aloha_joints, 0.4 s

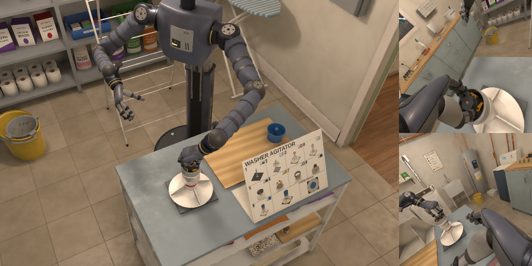R joints 32 43 -39 116 -114 42 -119, 503 -33 290, -12 87 -47, 99 13 0, 96, tips 15 -12 123, 21 106 124, 4 106 125, -13 107 122, -28 104 102. L joints 73 45 -72 58 110 -72 -68, 633 306 209, 1 1 -100, -29 96 1, 27, tips 17 -26 124, 23 -69 125, 6 -67 125, -10 -43 56, -22 -42 51. Torso joints 784. Base. Camera 1505 732 1455, -62 -28 -73, -43 90 2
[1.276, 0.789, -1.259, 1.009, 1.924, -1.257, -1.189, 0.29, 0.017, -0.026, 0.124, 0.023, -0.069, 0.125, 0.006, -0.067, 0.125, -0.010, -0.043, 0.056, -0.022, -0.042, 0.051, 0.557, 0.743, -0.680, 2.033, -1.982, 0.726, -2.077, 1.00, 0.015, -0.012, 0.123, 0.021, 0.106, 0.124, 0.004, 0.106, 0.125, -0.013, 0.107, 0.122, -0.028, 0.104, 0.102, 0.784, 0.000, 0.000, 0.000]

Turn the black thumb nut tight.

[1.292, 0.679, -1.216, 0.810, 1.934, -1.468, -1.471, 0.34, 0.016, -0.022, 0.124, 0.023, -0.072, 0.125, 0.005, -0.071, 0.125, -0.010, -0.043, 0.056, -0.022, -0.042, 0.050, 0.558, 0.741, -0.680, 2.035, -1.988, 0.728, -2.072, 1.00, 0.015, -0.012, 0.123, 0.021, 0.106, 0.124, 0.004, 0.106, 0.125, -0.013, 0.107, 0.122, -0.028, 0.104, 0.102, 0.784, 0.000, 0.000, 0.000]
